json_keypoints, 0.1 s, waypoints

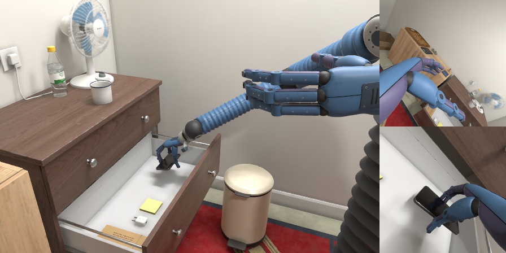R 510 -852 459, 6 -6 -100, 70 -71 9, 77, tips 14 0 145, 23 92 143, 7 92 143, -9 35 58. L 608 -8 1179, 12 -99 -10, -99 -13 10, 116, tips 15 27 139, 23 -111 142, 6 -111 142, -11 -111 137. Camera 921 355 1315, -35 -82 -46, -92 39 0
{"right": {"points": [502.2, -844.6, 578.3, 475.8, -818.0, 454.3, 544.2, -886.6, 463.2], "thumb": [14.1, -0.4, 144.6], "index": [23.1, 91.6, 142.5], "middle": [6.7, 92.0, 142.6], "ring": [-8.7, 35.3, 58.0]}, "left": {"points": [593.0, 110.6, 1190.7, 540.6, -17.0, 1185.8, 674.9, 1.0, 1172.6], "thumb": [15.1, 26.8, 138.8], "index": [23.1, -110.9, 142.2], "middle": [6.0, -110.8, 142.1], "ring": [-10.5, -111.5, 137.5]}}

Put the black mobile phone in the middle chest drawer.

{"right": {"points": [503.9, -846.3, 521.0, 481.4, -823.4, 398.1, 539.9, -882.1, 404.6], "thumb": [15.0, 22.7, 146.8], "index": [21.9, 73.7, 141.0], "middle": [6.2, 73.5, 139.4], "ring": [-8.7, 35.4, 58.0]}, "left": {"points": [592.9, 110.2, 1190.4, 540.5, -17.3, 1186.1, 674.8, 0.7, 1172.7]}}
